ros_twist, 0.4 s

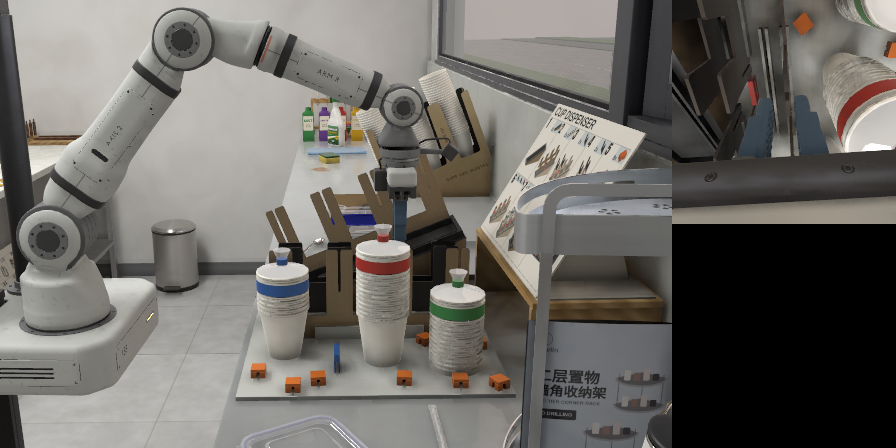R 653 57 210, 0 1 -100, 5 -100 -1, 18. Camera 602 -1214 573, -5 96 -26, 100 5 -1

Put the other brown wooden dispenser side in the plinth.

twist: {linear: {x: 0.001, y: -0.005, z: -0.007}, angular: {x: 0.00, y: 0.00, z: 0.00}}
gripper: {position: 0.018}
